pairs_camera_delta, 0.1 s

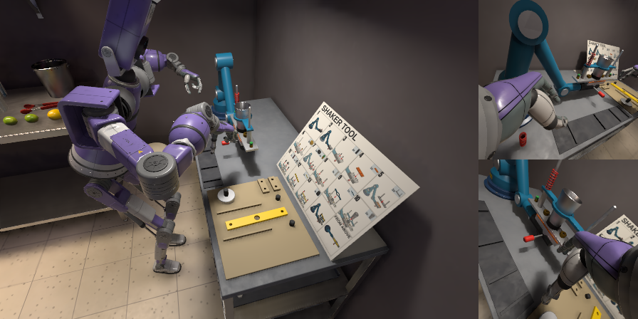R -67 -60 1001, 1 75 66, 71 -47 52, 95, tips 15 -9 124, 23 98 127, 6 103 125, -10 41 66. L -247 -373 1332, 12 99 -9, -99 12 -8, 22, tips 15 -21 124, 15 -72 126, 6 -44 74, -10 -40 66. Base. Camera 796, -1 -76 -65

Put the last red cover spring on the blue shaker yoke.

R: position x=+0 y=+0 z=+0 grip=+1 thumb thumb_x=-1 thumb_y=+0 thumb_z=+0 index index_x=+0 index_y=+5 index_z=-2 middle middle_x=+0 middle_y=+0 middle_z=+0 ring ring_x=+0 ring_y=+0 ring_z=+0 | L: position x=+4 y=+10 z=+56 rotation rx=-1.6 ry=-2.9 rz=-1.2 grip=+1 thumb thumb_x=+0 thumb_y=+0 thumb_z=+0 index index_x=+0 index_y=+1 index_z=+0 middle middle_x=+0 middle_y=+0 middle_z=+0 ring ring_x=+0 ring_y=+0 ring_z=+0 | base forward=+0 left=+0 turn_left=+0.0
